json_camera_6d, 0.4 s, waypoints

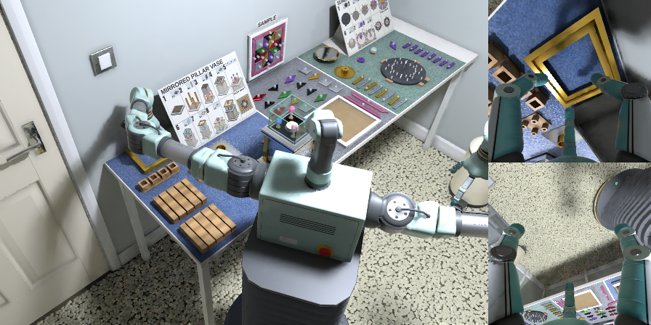R 707 84 1400, -1 69 73, -95 -22 20, 142, tips 0 -82 147, 71 41 147, -71 41 147. L -381 -78 1817, 0 68 73, -65 -56 52, 76, tips 0 46 147, 40 -23 146, -40 -23 147. Base. Camera 1329, 1 -68 -73
{"right": {"position": [0.707, 0.084, 1.400], "rotation": [-0.300, 0.693, -0.655, -0.954, -0.222, 0.202], "gripper": 0.142, "thumb": [0.000, -0.082, 0.147], "index": [0.071, 0.041, 0.147], "middle": [-0.071, 0.041, 0.147]}, "left": {"position": [-0.381, -0.078, 1.817], "rotation": [-0.763, 0.474, -0.439, -0.646, -0.561, 0.517], "gripper": 0.076, "thumb": [0.000, 0.046, 0.147], "index": [0.040, -0.023, 0.146], "middle": [-0.040, -0.023, 0.147]}, "base": [0.000, 0.000, 0.000]}

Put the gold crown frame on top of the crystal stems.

{"right": {"position": [0.707, 0.084, 1.400], "rotation": [-0.300, 0.694, -0.655, -0.954, -0.222, 0.201], "gripper": 0.142, "thumb": [0.000, -0.082, 0.147], "index": [0.071, 0.041, 0.147], "middle": [-0.071, 0.041, 0.147]}, "left": {"position": [-0.380, -0.048, 1.849], "rotation": [-0.763, 0.474, -0.439, -0.646, -0.561, 0.517], "gripper": 0.076, "thumb": [0.000, 0.045, 0.147], "index": [0.039, -0.023, 0.147], "middle": [-0.040, -0.023, 0.147]}, "base": [0.000, 0.001, -0.001]}
